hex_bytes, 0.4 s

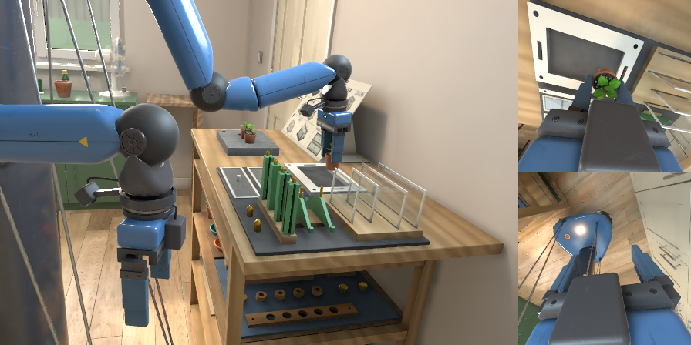R -125 348 466, 0 100 0, -5 0 -100, 94. L 218 292 1027, 9 100 3, 34 0 -94, 43. Base. Camera 393, 3 33 94, 100 -8 0

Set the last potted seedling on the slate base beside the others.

8008008008008008000008FA5927048147F96CD910800800800
